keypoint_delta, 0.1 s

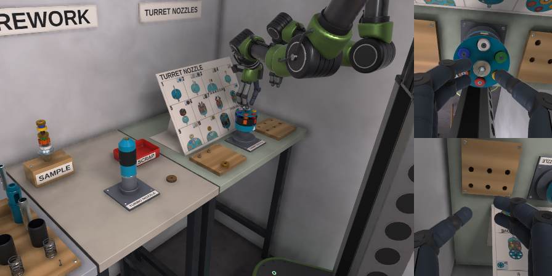R 312 399 1299, 0 100 0, -53 0 -85, 26, tips 0 -22 146, 12 21 147, -12 21 146. L 180 440 1150, 0 100 0, 67 0 75, 28, tips 0 23 145, 12 -22 146, -12 -22 146. Base. Camera 602, 3 46 89, 100 -6 0

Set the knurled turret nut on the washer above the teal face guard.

R500500500t500499500i500500501m500499500 L496483487505500505495500494t500504500i500496500m500496500 B500500500
